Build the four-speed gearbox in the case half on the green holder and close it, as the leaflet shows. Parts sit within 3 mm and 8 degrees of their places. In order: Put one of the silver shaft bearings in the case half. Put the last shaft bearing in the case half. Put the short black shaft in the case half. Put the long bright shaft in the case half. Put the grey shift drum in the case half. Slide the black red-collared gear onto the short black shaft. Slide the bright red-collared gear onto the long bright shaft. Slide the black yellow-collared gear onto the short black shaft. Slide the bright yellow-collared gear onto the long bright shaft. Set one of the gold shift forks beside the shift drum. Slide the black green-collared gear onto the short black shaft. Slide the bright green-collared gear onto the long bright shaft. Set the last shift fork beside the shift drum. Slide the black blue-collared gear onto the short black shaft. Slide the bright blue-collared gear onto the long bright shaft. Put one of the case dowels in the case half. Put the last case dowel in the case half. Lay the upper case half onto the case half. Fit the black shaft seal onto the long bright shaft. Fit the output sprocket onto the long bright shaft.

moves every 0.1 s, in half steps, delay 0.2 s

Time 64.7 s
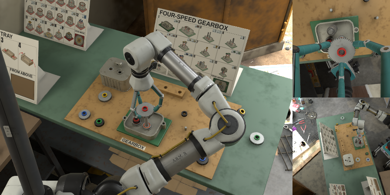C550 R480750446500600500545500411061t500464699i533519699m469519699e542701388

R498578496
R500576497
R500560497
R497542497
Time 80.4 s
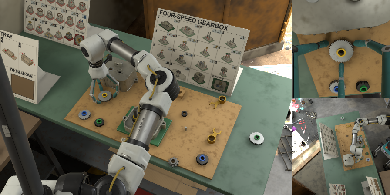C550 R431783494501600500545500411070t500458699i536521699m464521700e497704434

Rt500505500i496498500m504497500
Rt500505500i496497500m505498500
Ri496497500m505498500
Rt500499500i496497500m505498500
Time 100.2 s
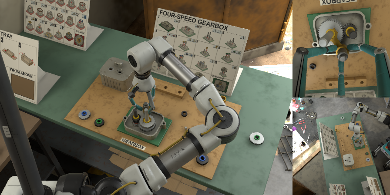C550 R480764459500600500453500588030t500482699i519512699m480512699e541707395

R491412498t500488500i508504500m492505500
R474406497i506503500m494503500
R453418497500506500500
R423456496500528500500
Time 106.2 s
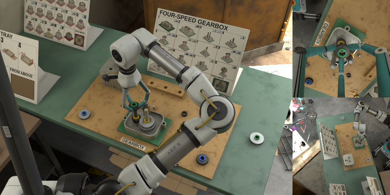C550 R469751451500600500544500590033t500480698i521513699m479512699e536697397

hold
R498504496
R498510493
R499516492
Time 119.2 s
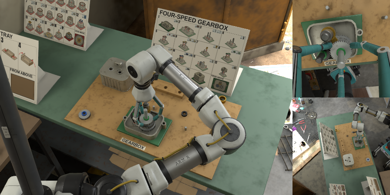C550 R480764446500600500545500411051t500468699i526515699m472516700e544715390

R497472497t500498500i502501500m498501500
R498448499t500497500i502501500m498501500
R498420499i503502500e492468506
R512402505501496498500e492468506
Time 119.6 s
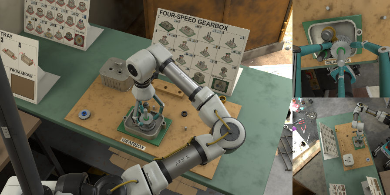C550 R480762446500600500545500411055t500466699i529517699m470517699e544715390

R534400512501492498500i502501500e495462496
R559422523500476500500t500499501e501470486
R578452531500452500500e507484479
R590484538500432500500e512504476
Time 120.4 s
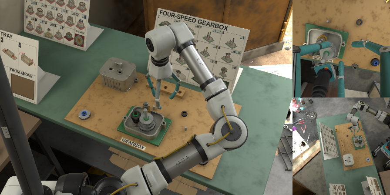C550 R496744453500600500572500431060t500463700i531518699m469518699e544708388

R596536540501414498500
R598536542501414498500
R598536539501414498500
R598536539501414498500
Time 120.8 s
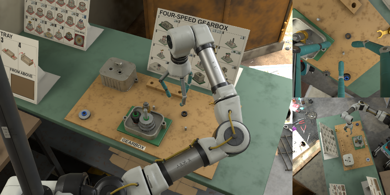C550 R513750461500600500596500473060t500463700i531518699m469518699e546711385

R598538539501414498500
R598538539501416498500e496504515
R596536540501416498500e493500515
R596534540501414498500
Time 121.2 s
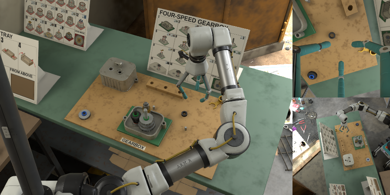C550 R532757469499600499596501527060t500463700i531518699m469518699e546714385

R596534540501414498500
R598536539501420498500
R595538539501432498500
R580538532503452497500
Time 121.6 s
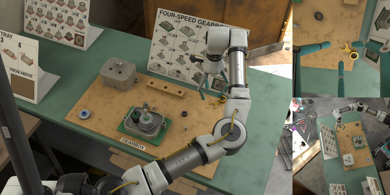C550 R546763475499600499576501564060t500463700i531518699m469518699e545714389

R555540522503472497500
R528532510
R512520502
hold
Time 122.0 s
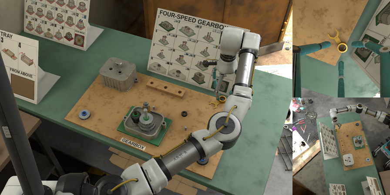C550 R561771482500600499552501585060t500463700i531518699m469518699e542715395

R500500497
hold
hold
R497512497500502500500
R496528499
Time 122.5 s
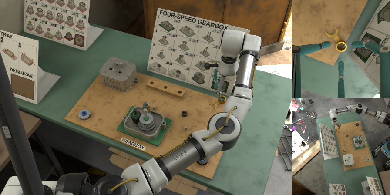C550 R562773482500600500551500586060t500463700i531518699m469518699e542716395

R496540499500502500500
R498542499
R497528497
R497514497
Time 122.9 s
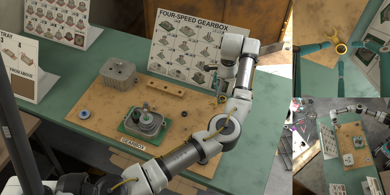C550 R562778482500600500552500585060t500463700i531518699m469518699e542717395

hold
hold
hold
Rt500503500i498499500m502499500
Rt500506500i496498500m504498500
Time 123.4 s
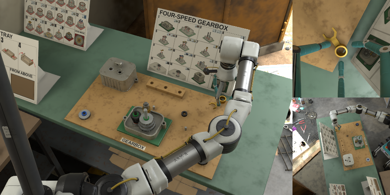C550 R562781482500600500552500585060t500463700i531518699m469518699e543719394

Rm504498500
Rt500506500i496498500m504498500
Rt500506500i496498500m504498500
Rt500506500i496497500m504497500
Rt500506500i496497500m504497500
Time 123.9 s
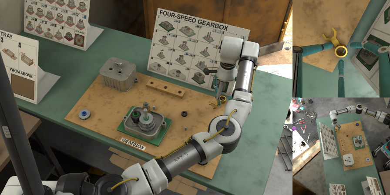C550 R562781482500600500552500585049t500470700i527516699m473516700e543719394

Rt500506500i496498500m504498500
Rt500506500i496498500m504498500
Rt500506500i496498500m504498500
Rt500506499i496498500m504498500
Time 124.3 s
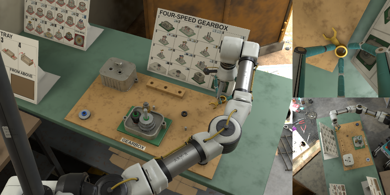C550 R562781482500600500552500585036t500478700i522513699m478512699e543719394

Rt500501499i496498500m504498500
Rt500507497i492495497m509495497
Rt500515495i483489493m517490493
R498494496t500521493i476485490m524486490
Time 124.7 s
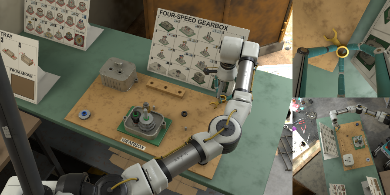C550 R562781482500600500552500585029t500482700i520512700m481512700e543719394

R495480496
R487464494
R460450488
R433440481
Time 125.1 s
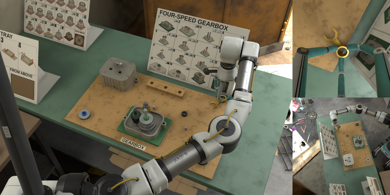C550 R562780482500600500552500585026t500484699i519511699m482511699e543719394

R408438473500498500500
R393438469
R386440466500496500500
R383442466499496502500e503486487
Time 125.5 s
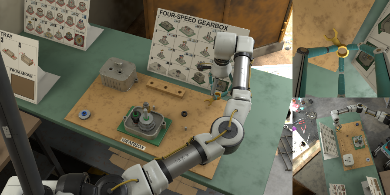C550 R553772480501600500552499586026t500484699i518511699m482511699e544717391

R383442466499496502500
R382442467499496502500
R382442467499496502500
R382442467499496502500
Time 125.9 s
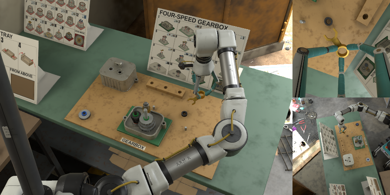C550 R534763475501600501550499587026t500484699i519511699m482511699e545714388

R383442466499496502500
R383442466499496502500
R382442467499494502500t500518493i476486490m523485490e481468526
R383444466e481456520
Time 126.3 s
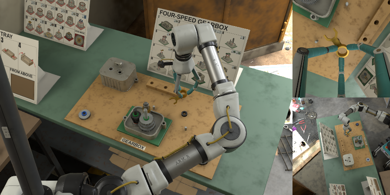C550 R515754469501600500548499588026t500484699i518511699m482511699e544712390

R380450466500496500500e478444521
R383460466500496500500e475452524
R396490469e482476519
R417518475e489496517
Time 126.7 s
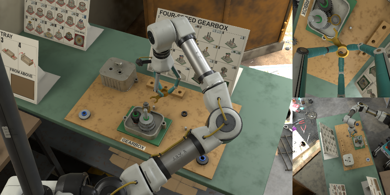C550 R496745464501600500546499589026t500484698i518511699m482510699e540705394

R447540482
R472544490
R487532494
hold
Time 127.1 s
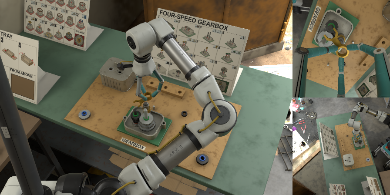C550 R482745460501600500544499590026t500484698i518511699m482510699e538701397

hold
hold
Rt500517495i477485490m524486490
hold
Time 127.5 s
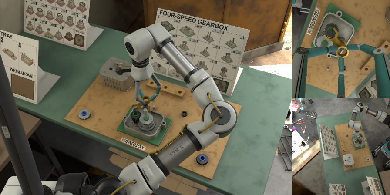C550 R480751459501600500544500590026t500484698i518511699m482510699e538703397

R498502496
R497512495
R498520493
R497522495
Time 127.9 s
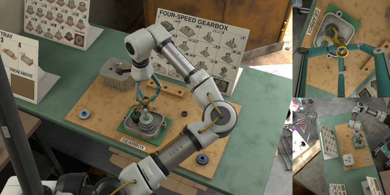C550 R480751459501600500544500590026t500483699i518511699m482510699e538703397

R498524496
R497524497
R498522499
hold
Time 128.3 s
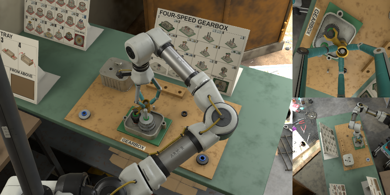C550 R480755459501600500544500590026t500483699i518511699m482510699e539705397

hold
hold
hold
R497502497500504500500
R497506497500506500500
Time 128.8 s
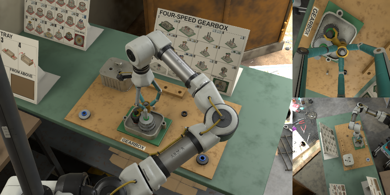C550 R480758459501600500544500590026t500483699i518511699m482510699e539706396

R497510497
R498510499
hold
hold
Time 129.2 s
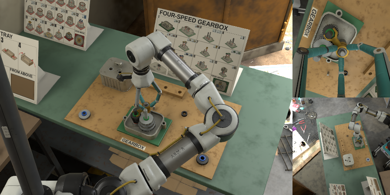C550 R480759459501600500547500588026t500483699i518511699m482510699e540707396

hold
Rt500514496i482489493m518489493
R497496497t500505499i494496498m506496498
Rt500499500i501500500m499500500
R497492497t500499500i501501500m499501500
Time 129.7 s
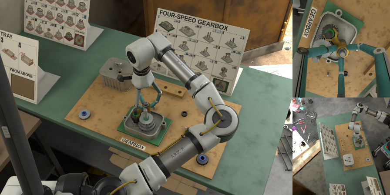C550 R480760459500600500547500588027t500483699i519511699m482510699e540707396

R497480497t500498500i501501500m499501500
R500462497t500498500i502501500m499501500
R502432494t500493500i505502500m495503500e496478499
R509408486500502500500t500487500i510505500m490505500e495466493
R528412469500512500500t500488500m492505500
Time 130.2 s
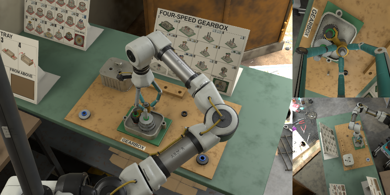C550 R480758459500600500547500588032t500480699i521512699m480512699e539707397

R549432447500526500500i504503500
R571472429500548500500m499501500
R585506419500568500500
R590532413500578500500
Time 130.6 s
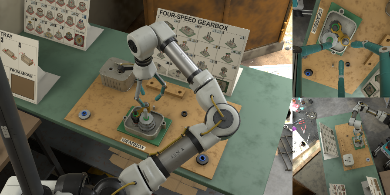C550 R483746456500600500550500587054t500467699i530517699m471517699e540702393

R588546412498582499500
R588554412498582499500
R587558413498582499500
R587558413500582500500
